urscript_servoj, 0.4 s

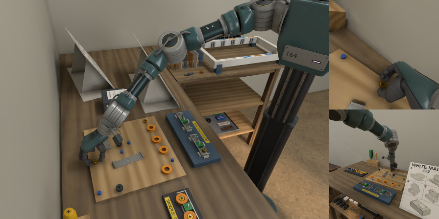R joints 62 44 -102 41 63 -25 57, 646 -464 24, 0 0 -100, 87 -49 -1, 25, tips 15 27 125, 23 67 126, 6 67 126, -10 41 66, -21 40 59. Torso joints 884. Base. Camera 968 119 754, -63 -49 -60, -64 77 4
servoj([1.0772, 0.7619, -1.7785, 0.7172, 1.0911, -0.4312, 0.9887])
rq_move(188)
set_thumb([0.015, 0.027, 0.125])
set_index([0.023, 0.067, 0.126])
set_middle([0.006, 0.067, 0.126])
set_ring([-0.010, 0.041, 0.066])
set_little([-0.021, 0.040, 0.059])
set_torso([0.884])
set_base([0.000, 0.000, 0.0000])

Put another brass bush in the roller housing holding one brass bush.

servoj([1.0764, 0.7625, -1.7784, 0.7179, 1.0899, -0.4323, 0.9894])
rq_move(220)
set_thumb([0.015, 0.033, 0.125])
set_index([0.023, 0.061, 0.126])
set_middle([0.006, 0.061, 0.126])
set_little([-0.021, 0.040, 0.058])
